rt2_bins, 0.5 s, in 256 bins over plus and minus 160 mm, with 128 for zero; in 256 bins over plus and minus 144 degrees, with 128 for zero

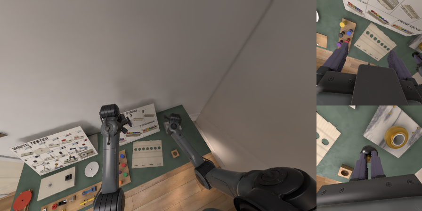R 445 -315 939, 0 0 -100, 45 -89 0, 13. L 561 14 1157, 0 0 -100, 0 -100 0, 94. Base. Camera 221 -38 1793, 48 -30 -82, -54 -84 0

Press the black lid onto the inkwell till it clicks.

0 164 85 129 128 128 128 235 128 128 128 128 128 128 0 128 128 128
